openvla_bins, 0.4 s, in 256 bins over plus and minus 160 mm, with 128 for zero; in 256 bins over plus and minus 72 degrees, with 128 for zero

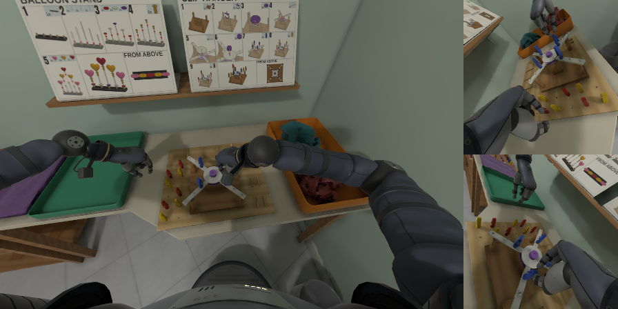R -20 68 547, -4 64 77, -73 -54 42, 4, tips 14 34 124, 16 61 125, 6 45 63, -10 43 56, -22 42 51. L -332 70 588, 0 66 75, -87 37 -33, 8, tips 15 -31 124, 16 -63 126, 6 -44 74, -10 -40 66, -22 -39 60. Base. Head 0 49. Camera 636, 0 -66 -75

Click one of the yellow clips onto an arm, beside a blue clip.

172 102 126 127 135 135 18 128 127 128 128 129 128 128 128 132 128 126 133 129 125 133 163 139 164 128 151 153 20 128 128 128 128 128 128 128 128 128 128 128 128 128 128 128 128 128 128 128 128
